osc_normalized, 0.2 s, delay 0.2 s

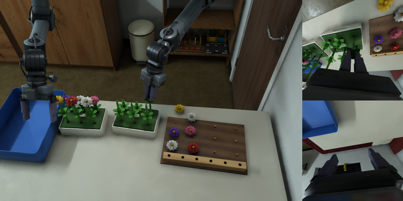R 450 -219 1041, 57 0 -82, 0 100 0, 94. L 228 154 941, 30 -16 -94, 46 89 0, 15. Base. Camera 964 294 1787, -64 -12 -76, -12 99 -5

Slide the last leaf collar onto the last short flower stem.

[0.000, 0.000, 0.000, 0.000, 0.000, 0.000, -1.00, -0.006, 0.000, -0.067, 0.000, 0.000, 0.000, 0.78, 0.000, 0.000, 0.000]
